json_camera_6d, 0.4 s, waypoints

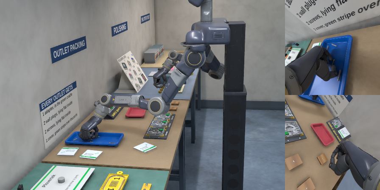R 117 -44 2392, 4 96 28, -95 12 -29, 0, tips 17 39 106, 19 51 108, 6 43 69, -10 41 61, -21 40 55. L -285 245 1920, 4 96 28, 88 -17 44, 9, tips 17 -30 106, 18 -63 107, 6 -44 74, -10 -40 66, -22 -39 59. Base. Camera 756, -4 -96 -28
{"right": {"position": [0.117, -0.044, 2.392], "rotation": [0.309, 0.258, -0.915, -0.950, 0.124, -0.286], "gripper": 0.000, "thumb": [0.017, 0.039, 0.106], "index": [0.019, 0.051, 0.108], "middle": [0.006, 0.043, 0.069], "ring": [-0.010, 0.041, 0.061], "little": [-0.021, 0.040, 0.055]}, "left": {"position": [-0.285, 0.245, 1.920], "rotation": [-0.470, -0.227, 0.853, 0.882, -0.167, 0.441], "gripper": 0.009, "thumb": [0.017, -0.030, 0.106], "index": [0.018, -0.063, 0.107], "middle": [0.006, -0.044, 0.074], "ring": [-0.010, -0.040, 0.066], "little": [-0.022, -0.039, 0.059]}, "base": [0.000, 0.000, 0.000]}

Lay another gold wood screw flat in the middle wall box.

{"right": {"position": [0.117, -0.044, 2.392], "rotation": [0.309, 0.257, -0.915, -0.950, 0.124, -0.286], "gripper": 0.000, "thumb": [0.017, 0.042, 0.105], "index": [0.019, 0.050, 0.106], "middle": [0.006, 0.043, 0.069], "ring": [-0.010, 0.042, 0.061], "little": [-0.021, 0.040, 0.055]}, "left": {"position": [-0.284, 0.247, 1.921], "rotation": [-0.470, -0.230, 0.852, 0.882, -0.166, 0.442], "gripper": 0.002, "thumb": [0.017, -0.033, 0.106], "index": [0.018, -0.056, 0.107], "middle": [0.006, -0.044, 0.075], "ring": [-0.010, -0.040, 0.065], "little": [-0.021, -0.039, 0.059]}, "base": [0.000, 0.000, 0.000]}
